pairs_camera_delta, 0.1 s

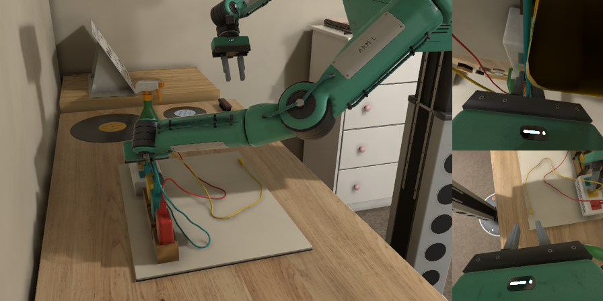R 28 -224 1358, 15 97 -18, -96 10 -25, 34. L -223 25 1227, -22 26 94, -96 11 -25, 15. Base. Camera 591, 0 -92 -40

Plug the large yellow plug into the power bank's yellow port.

R: position x=-1 y=+0 z=+0 rotation rx=+0.0 ry=+0.0 rz=-0.1 | L: position x=+1 y=+10 z=+4 rotation rx=-1.4 ry=+0.0 rz=-0.7 grip=-15 | base forward=+0 left=+0 turn_left=+0.0
